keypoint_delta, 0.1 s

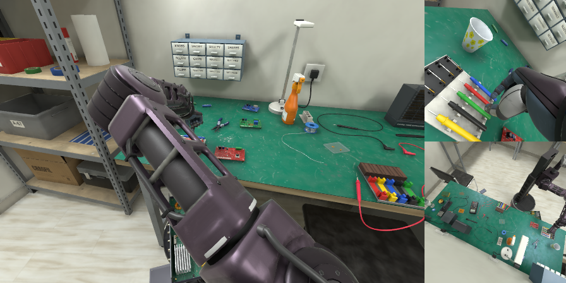R -79 377 605, 10 100 -2, 22 -1 98, 5, tips 13 27 104, 13 52 106, 6 37 63, -8 34 56, -18 33 50. Base. Head -54 36. Camera 443, 0 57 82, 100 0 0

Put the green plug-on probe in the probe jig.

R498511502505500503503500494t500499500i500500499r500499500l500500501 B500500500
